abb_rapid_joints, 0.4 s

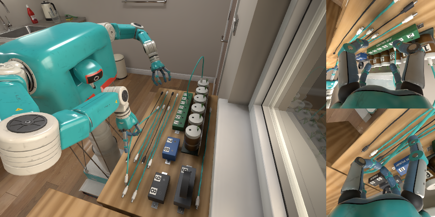R joints 82 50 -90 127 72 -73 89, 351 -147 126, 11 3 -99, 99 12 12, 0, tips 0 -7 112, 75 0 122, 0 7 113, -80 0 120. L joints 9 78 -26 139 57 -53 -29, 361 282 142, 46 -37 -81, 7 92 -39, 72, tips 0 43 123, 43 0 123, 0 -43 124, -43 0 123. Torso joints 472. Base. Camera 628 -539 672, -24 72 -66, 96 29 -4
T_ROB_R: MoveAbsJ [81.5,50.2,-89.9,127.0,72.4,-72.7,89.2], vmax, fine, tool0;
T_ROB_R: g_MoveTo 0.4;
T_ROB_R: Set_thumb [0.0,-6.7,111.9];
T_ROB_R: Set_index [75.3,0.0,121.7];
T_ROB_R: Set_middle [0.0,7.0,112.6];
T_ROB_R: Set_ring [-80.3,0.0,120.4];
T_ROB_L: MoveAbsJ [9.1,77.8,-25.6,138.8,57.0,-53.1,-28.9], vmax, fine, tool0;
T_ROB_L: g_MoveTo 72.4;
T_ROB_L: Set_thumb [0.0,42.7,122.9];
T_ROB_L: Set_index [42.7,0.0,123.2];
T_ROB_L: Set_middle [0.0,-43.2,123.5];
T_ROB_L: Set_ring [-42.9,0.0,123.1];
Set_torso [471.7];
Set_base [0.0,0.0,0.0];

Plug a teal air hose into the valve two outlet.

T_ROB_R: MoveAbsJ [90.6,54.0,-81.4,128.6,88.1,-78.6,86.8], vmax, fine, tool0;
T_ROB_R: g_MoveTo 0.2;
T_ROB_R: Set_thumb [0.0,1.2,105.9];
T_ROB_R: Set_index [75.0,0.0,121.9];
T_ROB_R: Set_middle [0.0,-6.3,102.3];
T_ROB_R: Set_ring [-84.1,0.0,117.3];
T_ROB_L: g_MoveTo 72.6;
T_ROB_L: Set_thumb [0.0,42.9,123.3];
T_ROB_L: Set_index [43.3,0.0,123.0];
T_ROB_L: Set_middle [0.0,-43.0,123.6];
T_ROB_L: Set_ring [-42.4,0.0,123.2];
Set_base [0.1,0.0,0.0];
